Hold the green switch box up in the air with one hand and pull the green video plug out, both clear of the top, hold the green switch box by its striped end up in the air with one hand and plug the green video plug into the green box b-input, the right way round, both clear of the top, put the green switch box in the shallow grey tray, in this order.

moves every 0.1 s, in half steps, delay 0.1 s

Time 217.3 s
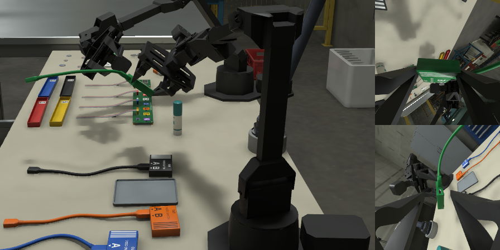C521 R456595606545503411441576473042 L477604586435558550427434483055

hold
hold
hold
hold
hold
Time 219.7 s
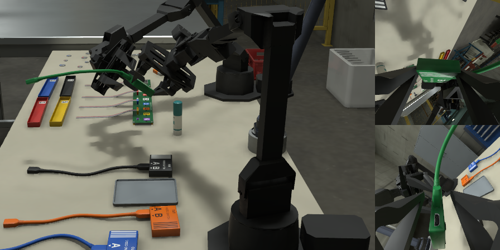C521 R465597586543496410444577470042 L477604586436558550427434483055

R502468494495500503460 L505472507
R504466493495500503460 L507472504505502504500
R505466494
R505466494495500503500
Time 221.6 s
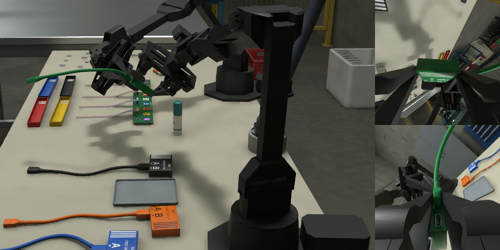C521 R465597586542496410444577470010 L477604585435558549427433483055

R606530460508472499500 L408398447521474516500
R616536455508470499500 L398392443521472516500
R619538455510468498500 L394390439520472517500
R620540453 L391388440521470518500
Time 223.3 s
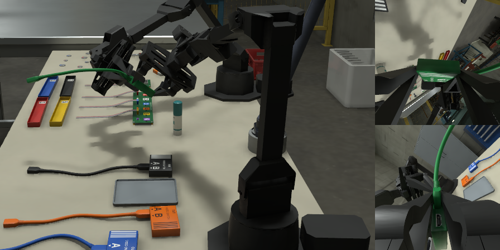C521 R465597586543496410444577470010 L478604585435558549427434483055

L505472507507504504500
R507460498
hold
R507460498495500506532
hold
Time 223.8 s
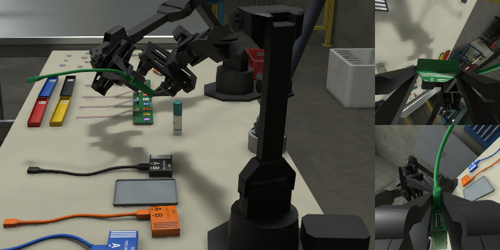C521 R465597586543496410444577470013 L478604585435558549427433483055

hold
L503472505
hold
hold
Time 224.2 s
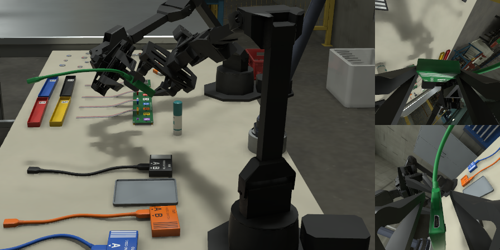C521 R465598586542496410443577470042 L478604586435558549427433483055

R508458499
R503456508
R500456518492500506500
R492456533
R482456545 L504472501506502502500
R474454554 L506472481508502499500
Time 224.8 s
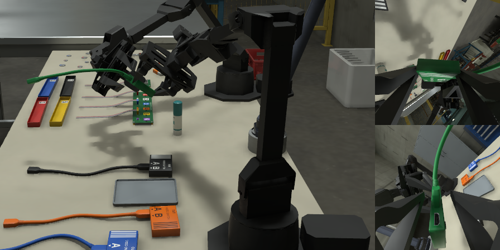C521 R465598587543496410444577470042 L478604586435558549427433483055

R474454557 L510474458511504494500
R478452555 L512476425514506483500
R484448552 L510480400517508478500
R491442550 L509484389518508473500
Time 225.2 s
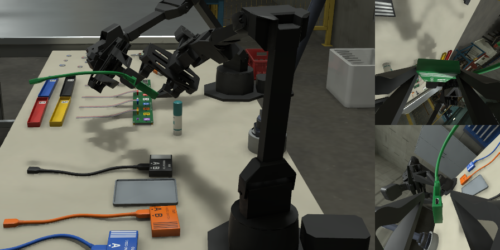C521 R461598594542495410444577470042 L480604581439560552424436484055

R496438547 L508488390519506472500
R500436545 L510494394521504470500
R504434544495500506500 L513498397522502469500
R507434543 L515504397522502469500
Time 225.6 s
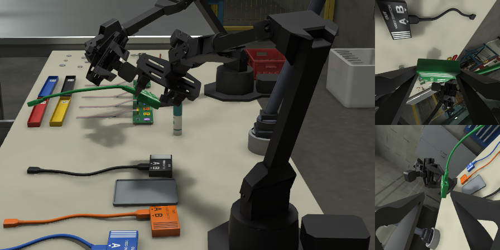C521 R459595601543495410444577469042 L481606563451566558415448488055

R507430543 L517512395523502467500
R509428545 L517530401523504464500
R509428545 L518558412521504460500
R510428543 L518580428518504460500
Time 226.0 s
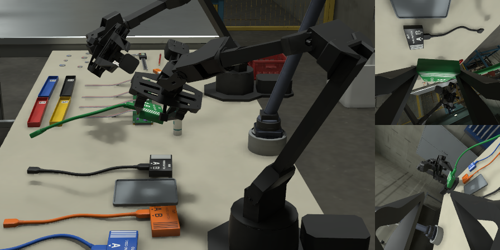C521 R460590606543495410444577469042 L484610546465568564408463489055

R511432542 L516594445517504465500
R513436537 L511600460516502469500
R511444533 L506594468515502473500
R509450526 L501582474513500479500
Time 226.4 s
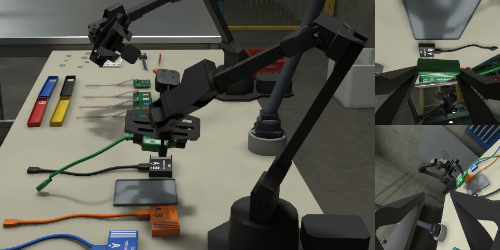C521 R461585612543495410444577469042 L487625536482569570402482492055

L496566480510500482500
L495548488
L495528493505498491500
hold
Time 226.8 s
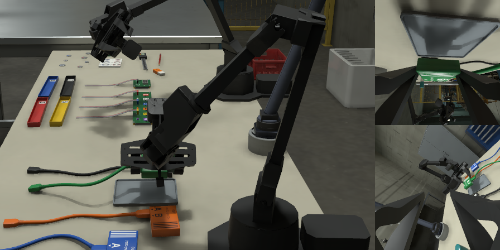C521 R461583614543495410444577469042 L487638532490567574401492493055

hold
hold
hold
L495506496500500500500
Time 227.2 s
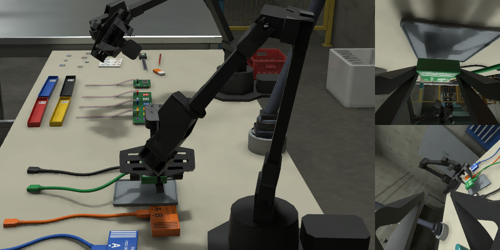C521 R461583614543495410444577469042 L487640532491567574400495493055

L495516493
L494526489498500499500
L493532486497500497500
L494534489
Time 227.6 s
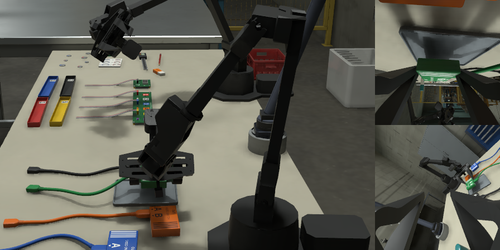C521 R461583614543495410444577469042 L487643531492567574400495494055

L495534490497498497500
L497528495498498499500
L498522496
L497512497
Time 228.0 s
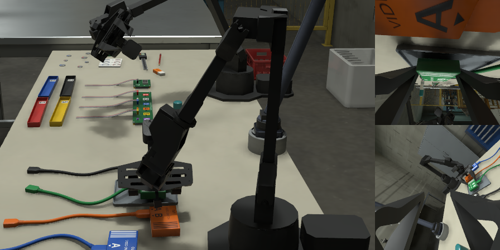C521 R461583614543495410444577469042 L487648529494569572400496495055

L496506499
hold
hold
L497498497500498500511
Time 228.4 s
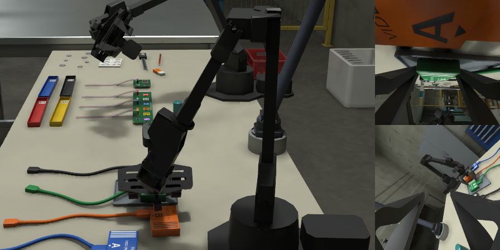C521 R461583614543495410444577469042 L487650529494569572400496495055

hold
hold
L496498499
L494494498502498501500
L483472496502498507500
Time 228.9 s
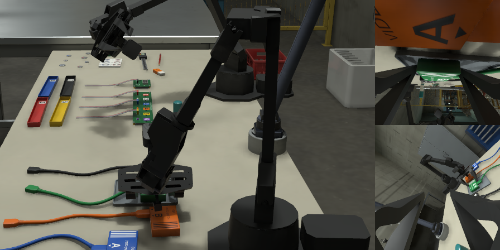C521 R461583614543495410444577469042 L487650529494569572400497495066

L474446490504498511500
L473410476505498512500
L477388462
L488378444502500510500
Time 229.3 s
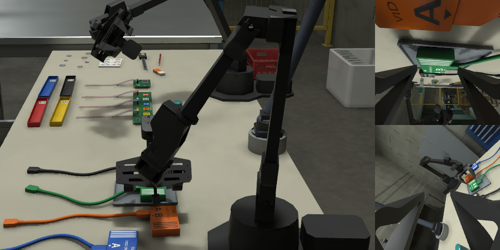C521 R461583614543495410444577469042 L486643527492568573400495494066

L495380435
L500386433
L504394437498502506500
L505410446
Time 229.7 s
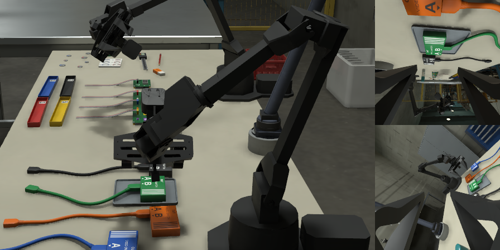C521 R461583614543495410444577469042 L486625518491567573400494494066

L504428456
L499450470
L496468483499498504500
L492480493
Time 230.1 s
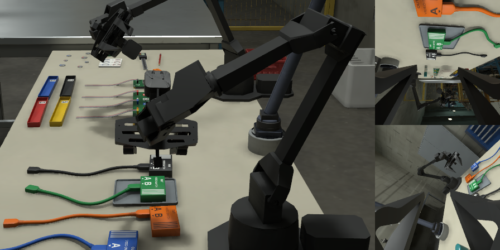C521 R461583614543495410444577469042 L488616511492568573400494495066

hold
hold
hold
hold
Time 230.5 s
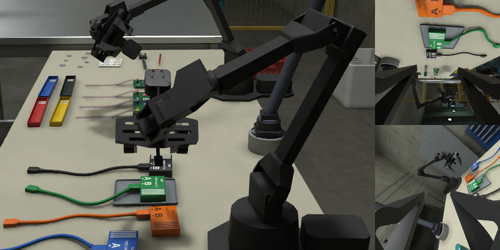C521 R461583614543495410444577469042 L488616511492568573400494494066

hold
hold
hold
hold
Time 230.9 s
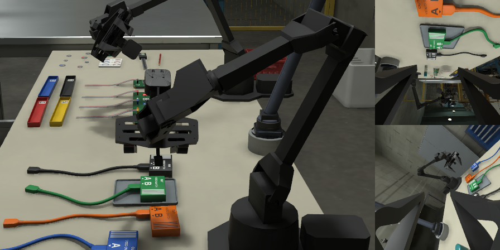C521 R461583614543495410444577469042 L488616511492568573400494494066

done
